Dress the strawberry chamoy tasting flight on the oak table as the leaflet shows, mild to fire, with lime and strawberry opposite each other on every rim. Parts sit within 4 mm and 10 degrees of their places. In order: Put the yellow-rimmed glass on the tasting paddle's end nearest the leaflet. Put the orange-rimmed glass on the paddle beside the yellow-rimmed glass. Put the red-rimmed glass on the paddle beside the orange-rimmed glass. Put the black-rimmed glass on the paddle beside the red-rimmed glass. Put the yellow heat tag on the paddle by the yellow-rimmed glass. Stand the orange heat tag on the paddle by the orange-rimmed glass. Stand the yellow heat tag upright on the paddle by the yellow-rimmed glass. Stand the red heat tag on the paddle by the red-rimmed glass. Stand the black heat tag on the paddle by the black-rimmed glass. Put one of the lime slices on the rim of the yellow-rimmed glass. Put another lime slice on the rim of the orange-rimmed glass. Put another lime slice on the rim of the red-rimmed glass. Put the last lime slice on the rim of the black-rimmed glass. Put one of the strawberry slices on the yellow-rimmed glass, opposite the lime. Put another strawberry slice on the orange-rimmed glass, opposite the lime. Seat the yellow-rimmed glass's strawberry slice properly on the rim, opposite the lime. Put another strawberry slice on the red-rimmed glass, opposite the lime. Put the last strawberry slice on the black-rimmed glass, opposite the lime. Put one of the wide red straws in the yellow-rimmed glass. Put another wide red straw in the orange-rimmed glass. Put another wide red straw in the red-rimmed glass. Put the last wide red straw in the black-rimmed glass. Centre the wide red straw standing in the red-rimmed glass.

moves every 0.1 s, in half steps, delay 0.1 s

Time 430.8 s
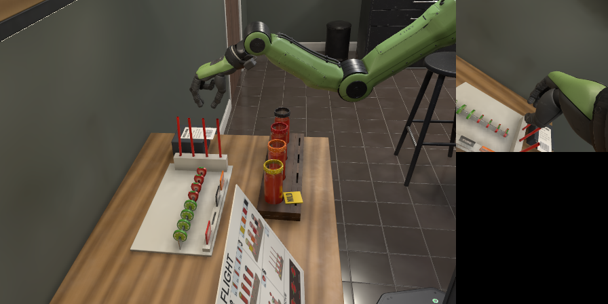C533 R477625504482598502403482515020t513529624i521564625m504565626r490540566e576615505

R502526499 B500500500
R503558501499500498500
R504592501
R507606502499500498500
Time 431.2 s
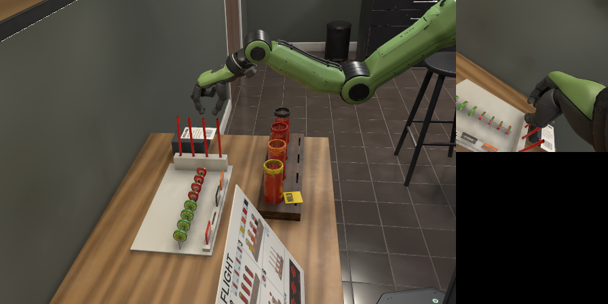C533 R478633504482598502403482515020t513529624i521564625m504565626r490540566e577617505

R513622502499500498500
R515628501497500499500
R520632502497500499500
R522628503497500499500
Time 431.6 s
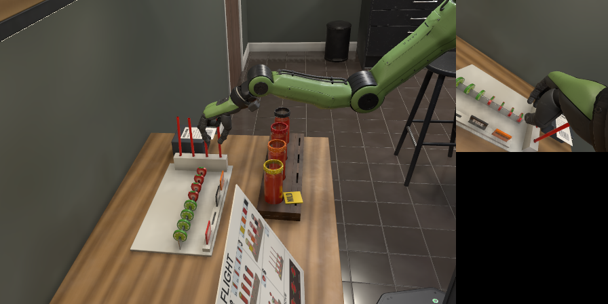C533 R480658504484599501403484516020t513529624i521564625m504565626r490540566e584624505

R524620502
R522608501498500501500
R515588501498500501500
R507564502498500501500
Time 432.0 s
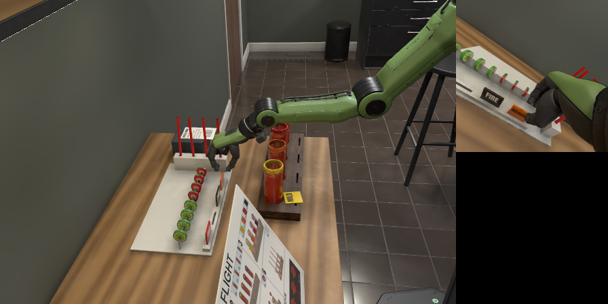C533 R485682505485599499402485515020t513529624i521564625m504565626r490540566e589628504

R500534500
R500512500
hold
hold
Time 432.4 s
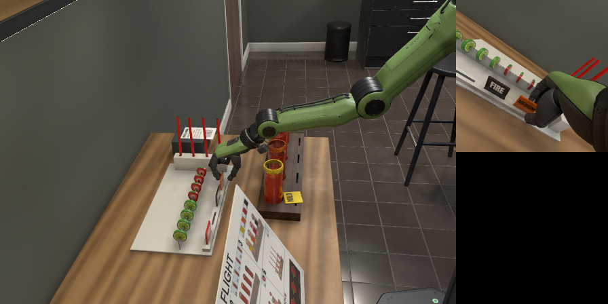C533 R485688505484599499402485516020t513529624i521564625m504565626r490540566e588628504

Rt500506500i500494498m500497500
hold
Rt500506500i500494498m500497500
Rt501507499i500494498m500496500
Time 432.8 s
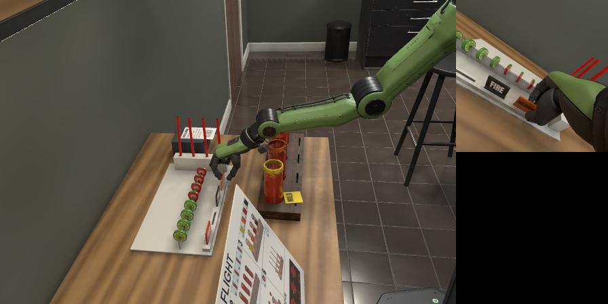C533 R485688505484599499402485516011t514535624i521559623m504562626r490540566e588628504

Rt501508499i500494498m500496500
Rt501508499i500494498m500496500
Rt501506499i500494498m500495499
Rt501508498m500495498
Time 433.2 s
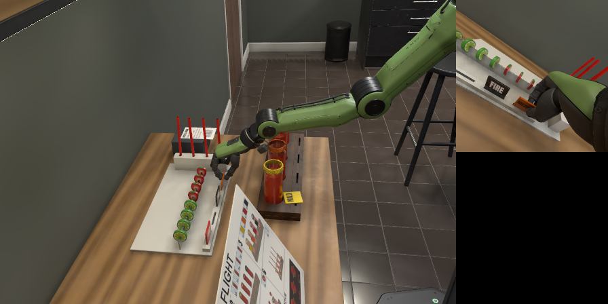C533 R485688505484599499402485516001t514541624i522556623m504558626r490540566e588628504

Rt502511496m500494497
Rt502513495m501494497
Rt502513495
Rt502514494
R499496498
R499478498
R501458502501500502500
